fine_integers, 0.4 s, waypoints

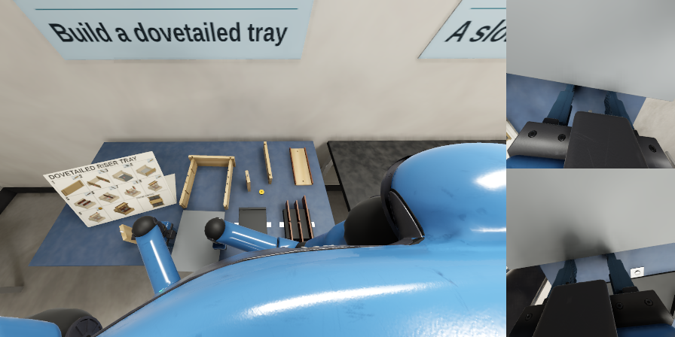R 267 63 22, -1 1 -100, 94 -34 -1, 50. L 349 288 26, 0 -2 -100, -94 34 0, 50. Base. Camera 97 -21 855, 51 -17 -84, -31 -95 0
26670,6289,2206,-25640,-17981,-8,5029,34897,28835,2561,17988,-25582,184,5037,0,0,0

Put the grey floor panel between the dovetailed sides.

26930,6810,1683,-25559,-17945,-354,5012,34574,28443,1733,17941,-25426,289,5012,4,-8,2
